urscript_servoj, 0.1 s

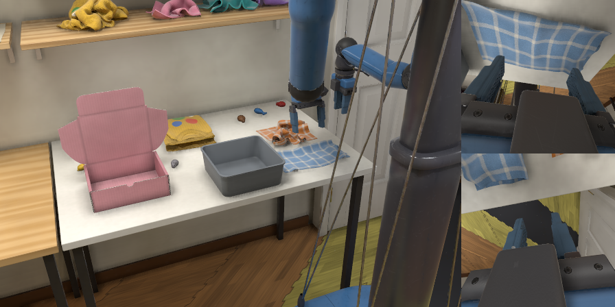R joints -7 7 92 0 -99 -83, 478 -171 912, 0 -1 -100, 100 -1 0, 38. L joints -29 17 73 7 -101 30, 431 -6 890, -23 0 -97, 0 -100 0, 94. Torso joints 817. Base. Camera -831 763 1584, 82 -31 -48, -37 -93 -3
servoj([-0.1153, 0.1205, 1.5994, -0.0072, -1.7192, -1.4493]) # right
rq_move(151) # right
servoj([-0.5035, 0.2950, 1.2745, 0.1152, -1.7705, 0.5153]) # left
rq_move(0) # left
set_torso([0.817])
set_base([0.000, 0.000, 0.0000])

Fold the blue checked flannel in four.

servoj([-0.5119, 0.2718, 1.2153, 0.0657, -1.5978, 0.5100]) # left
set_base([0.000, 0.000, -0.0002])
